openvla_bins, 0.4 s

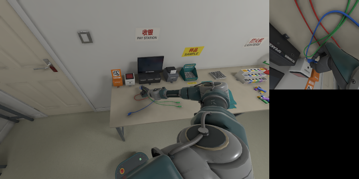R 71 -15 863, -54 -60 58, -2 70 71, 0, tips 15 37 124, 16 57 125, 7 45 62, -10 44 56, -22 42 51. Base. Head -27 51. Camera 1541, 0 -63 -78

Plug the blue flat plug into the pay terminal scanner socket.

132 125 135 134 114 108 0 128 127 129 128 129 129 128 128 128 128 128 128 128 128 128 128 128 128 128 128
